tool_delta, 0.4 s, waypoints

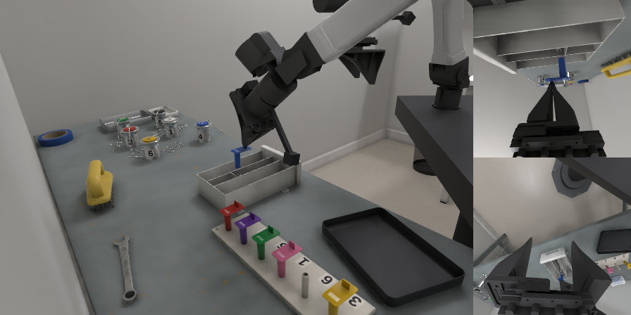R 297 167 776, -4 100 -1, 10 0 -99, 75. L 3 276 666, -46 65 61, -81 -3 -59, 1. Camera 397, -3 42 91, 100 7 0

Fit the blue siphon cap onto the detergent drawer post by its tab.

R500500500500500500500 L502500503500500500499
